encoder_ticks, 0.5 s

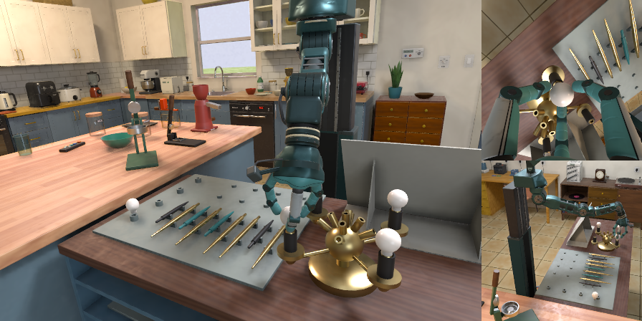R joints -15 66 38 -2 -76 169, 676 132 176, -15 -21 -97, -90 -37 22, 41, tips 0 -29 152, 25 14 153, -25 15 153. Torso joints 743. Base. Camera 1201 335 481, -82 -48 -31, -49 87 -6
1876,2794,2481,2021,1186,3973,41,0,-29,152,25,14,153,-25,15,153,743,0,0,2048

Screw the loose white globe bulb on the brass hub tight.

1910,2744,2588,2310,991,3308,53,0,-35,152,30,17,153,-30,18,152,743,0,0,2048
